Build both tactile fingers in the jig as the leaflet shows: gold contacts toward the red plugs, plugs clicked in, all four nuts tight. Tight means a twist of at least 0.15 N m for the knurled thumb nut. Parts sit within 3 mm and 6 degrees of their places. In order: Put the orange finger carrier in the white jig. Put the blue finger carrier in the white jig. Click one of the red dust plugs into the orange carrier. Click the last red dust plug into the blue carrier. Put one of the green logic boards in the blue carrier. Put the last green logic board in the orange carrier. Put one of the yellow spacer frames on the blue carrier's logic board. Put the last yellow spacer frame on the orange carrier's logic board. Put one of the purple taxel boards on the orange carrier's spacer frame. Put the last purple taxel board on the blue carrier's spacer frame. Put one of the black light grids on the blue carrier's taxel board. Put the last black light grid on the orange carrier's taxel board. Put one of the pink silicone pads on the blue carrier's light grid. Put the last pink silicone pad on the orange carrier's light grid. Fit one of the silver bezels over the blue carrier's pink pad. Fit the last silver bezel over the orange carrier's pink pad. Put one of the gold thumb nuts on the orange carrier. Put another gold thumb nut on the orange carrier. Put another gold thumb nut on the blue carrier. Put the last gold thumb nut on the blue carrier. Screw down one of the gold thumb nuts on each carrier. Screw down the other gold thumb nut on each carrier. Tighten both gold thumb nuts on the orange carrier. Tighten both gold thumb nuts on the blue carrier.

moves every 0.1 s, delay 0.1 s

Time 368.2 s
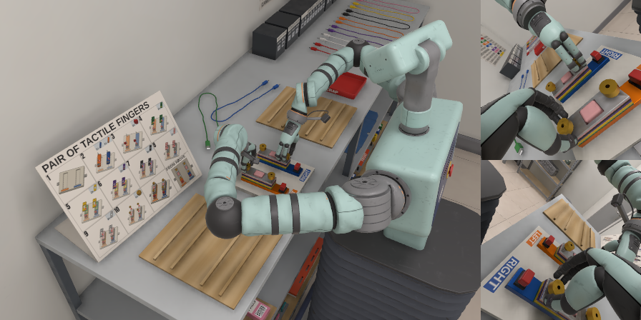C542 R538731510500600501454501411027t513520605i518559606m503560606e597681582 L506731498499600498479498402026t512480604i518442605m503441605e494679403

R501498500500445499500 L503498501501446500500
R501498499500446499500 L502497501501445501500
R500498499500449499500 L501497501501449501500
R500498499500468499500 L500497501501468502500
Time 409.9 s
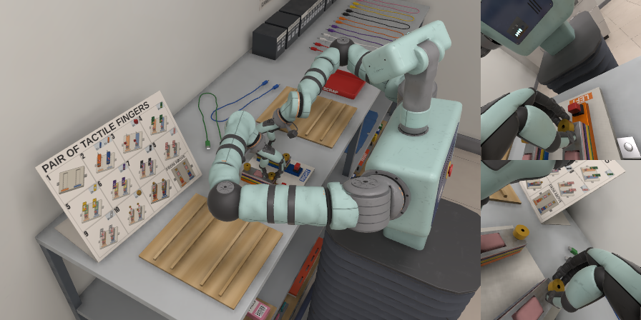C542 R519731520500600500403500525016t513525604i518553605m503554605e584675575 L524731488500600500400500499016t513475604i518447606m503446606e494684419

R501498500
hold
Rt501504499i500498500m500498499 Lt499497499i500502499m500501499
R501498500500499500500t499500500i500500501m500499500 L501499499500499500500t500499500i500499500m500500501
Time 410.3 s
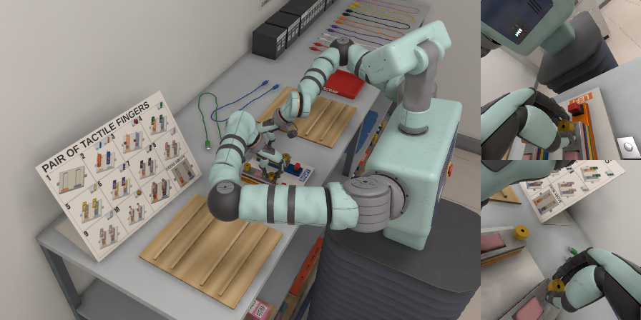C542 R519731520500600500403500525016t513525604i518553605m503554605e584675575 L524731488500600500400500499016t513475604i518447606m503446606e494684419

R501498500500498500500t500499500i500501500m500501500 L501499499500497501500t500501500m500499500
R501498500500497500500t500499500i500502500m500502500 L501498499500496501500t500502500i500498500m500498500
R501498499500484500500t501498500i500503500m500503500 L501498499500484500500t500503500i500498500m500497499
R502499499500464500500t500498500i500503500m500503500 L501499500500464500500t500503500i500497500m500497500
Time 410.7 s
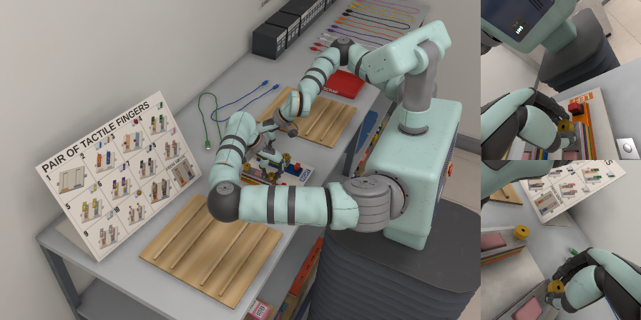C542 R519731520500600500402500519019t512523604i518555605m503556605e587675576 L524731487500600500400500492020t513477604i518445606m503445606e494684415

R503499500500451500500t500498500i500501500 L502499500500451500500i500496500m500496500
R502499501500446500500t500498500i500501500 L502499499500446500500t500502500
R501498501499445500500t500498500i500501500 L501499499501446500500m500499500
R500498501499446500500i500502500 L501499499501446500500
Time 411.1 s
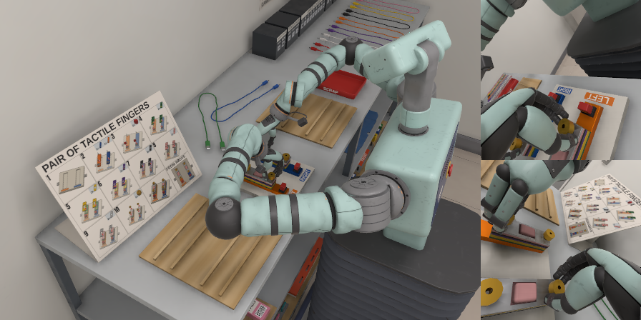C542 R520731520501600502414502448024t513521604i518557605m503558605e594677580 L524731487499600498431498427026t513479604i518441606m503441606e494681400

R500498501499446500500 L502498500501446500500i499500500
R501499501499445500500 L503498500501446500500
R501499500499445500500 L502498501501446500500
R501499499499446499500 L501498502501445501500
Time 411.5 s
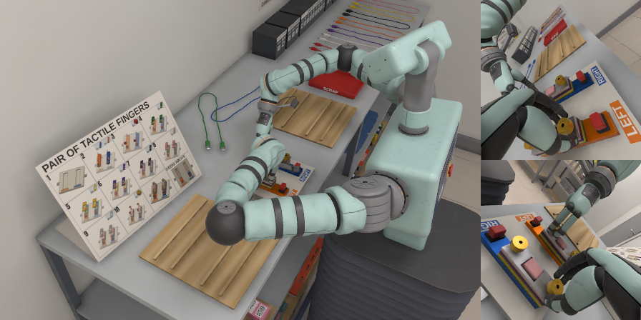C542 R520731521500600501480501402026t513520604i518559605m503558605e585684575 L525731487501600498506498400027t513480604i518441606m503441606e494678400

R500498499500445499500 L501498501501445501500
R500498500500445500500 L501498501500446501500
R501498500500458500500 L501497501500458502500
R502499499501480500500 L501497501500480503500
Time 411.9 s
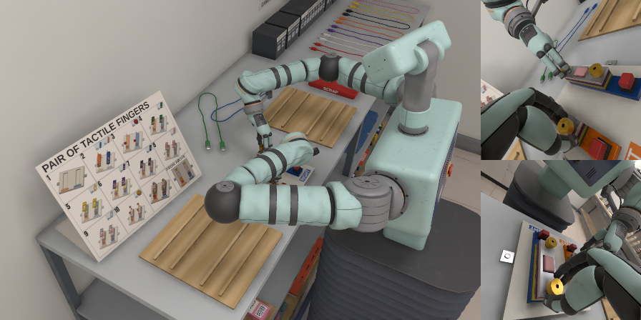C542 R519731521500600499556499417026t513520604i518559605m503558605e571684562 L525731488502600500576498435027t513480604i517441606m503441606e494674419

R502498499
R501498499501499500500
hold
R501499500
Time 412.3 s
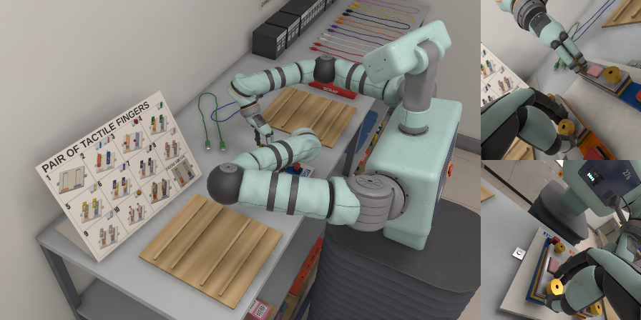C542 R519731521500600500565500424026t513520604i518559605m503558605e570683561 L525731488500600500582500443027t513480604i517441606m503441606e494673421

hold
R502499500
R502499500
R502499500
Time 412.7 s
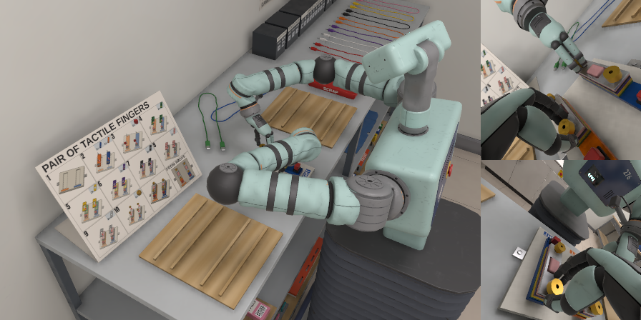C542 R519731521500600500565500424026t513520604i518559605m503558605e570683561 L525731488500600500582500443027t513480604i517441606m503441606e494673422

R502499500
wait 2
R501499499500501500500t500503500i500498500m500497500 Lt500497500i500504500m500504500
R501499499500502499500t500505500i500496500m500495500 L502498499500501500500t500495500i500506500m500506500
R501498500500503500500t500505500m500495500 L502498499500503500500i500506500m500506500
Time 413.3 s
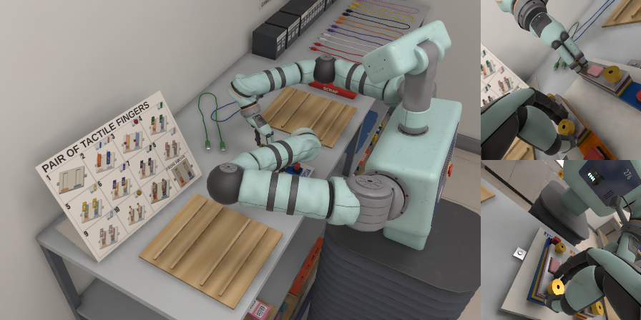C542 R520731521500600500564500423024t513521604i518558605m503557605e570684562 L525731488500600500582500443024t513479604i517443606m503443606e494673421

R501498500500508500500t500504500i500496500m500496500 L501499500500508500500t500496500
R502499499500526500500t500502500i499500500m500499500 L501499499500525499500t500498499i500503499m500501499
R503499499500544500500t501505498i499498499m500498499e528504528 L501499498500544499500t500494498i500505498m501502498
R503498499500552500500t501509497i499496498m500497498 L501499498500553500500t500492498i500506498
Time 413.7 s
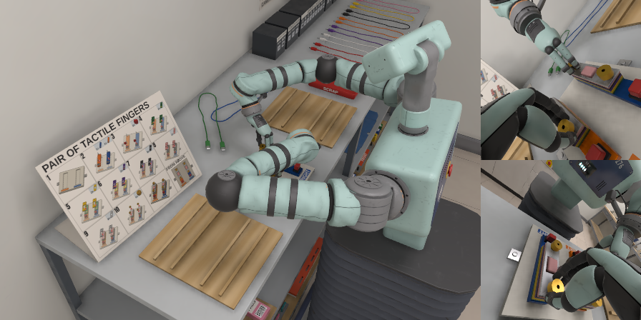C542 R520731521500600501540500408018t512524605i518555605m503554606e577684569 L525731488501600499563498422017t514476604i518446606m503446606e493678409

R502498499500554501500 L501499498501555500500m500503499
R501498499499554501500t502509498i500495499m500496499 L500499498501555500500t499492498i500506498m500504499
R501498499499554501500 L500498499501554499500
R501498499499554501500 L499498500501553499500i500507498
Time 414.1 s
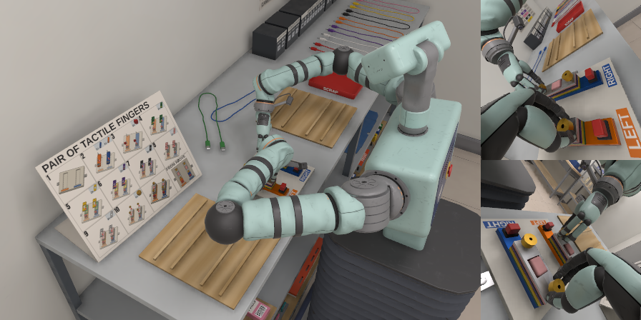C542 R520731521501600501460502408016t512525604i518554605m503554605e591681579 L525731487499600498485498401016t513474604i518447605m503446605e494677398

R501498498499552501500 L499498500501552499500
R501498498500551500500 L499498500501551499500
R501498498500552500500 L500498500500552499500
R500498498500553501500 L500498500500553499500
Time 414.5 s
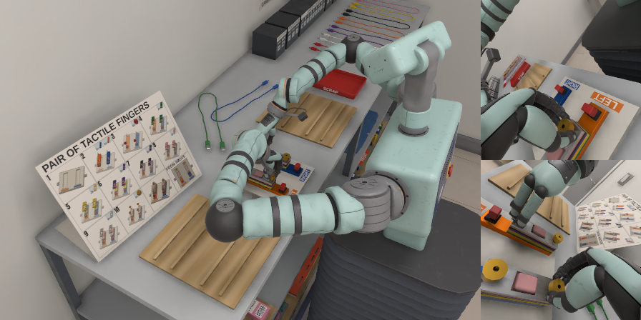C542 R520731521502600501407502464016t512526604i518554605m503554606e592674580 L524731487499600500420499440016t514474604i518447605m503446605e493682406

R499498498500552502500 L501498500500553499500
R499497499501536502500 L501498500500536500500
R500497499501515501500 L501498500499514500500
hold
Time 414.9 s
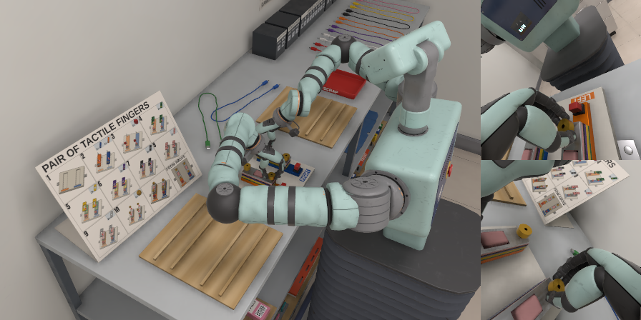C542 R519731520500600500403500525016t512525604i518554605m503554605e584672575 L524731488501600500400501498016t514475604i518447605m503446605e494683418

Rt501505499i500497500m501497499 L501498500500501501500
hold
Ri500496499 L501498500500500500500
hold
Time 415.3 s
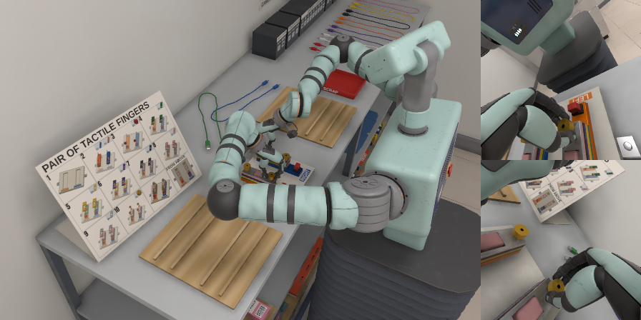C542 R519731520500600500403500526017t512525604i518554606m504554606e584672575 L524731488500600500400500500016t514475604i518447605m503446605e494683419

hold
R501498498
hold
hold
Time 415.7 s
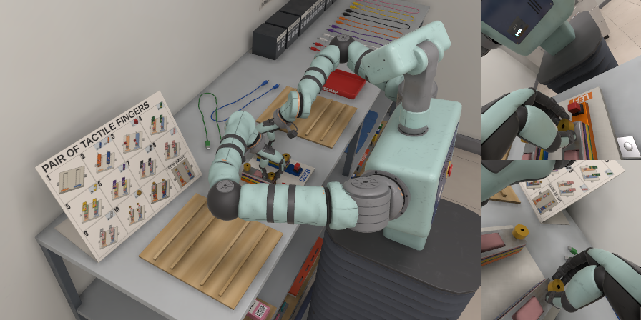C542 R519731520500600500403500526017t512525604i518554605m504554606e584672574 L524731488500600500400500499016t514475604i518447605m503446605e494683419

R501498499500499500500i499497499 L501498499500499500500t499494498i499505498m500503499
R501498499500498500500t501502500i500499500m500499500 L501498498500498500500t500497499i500502499m500501499
R501498500500496500500t500499500i500501500m500501500 L501498499500497500500t500501500i500499500m500499500
R501498500500492500500t500499500 L501498499500492500500m500499500
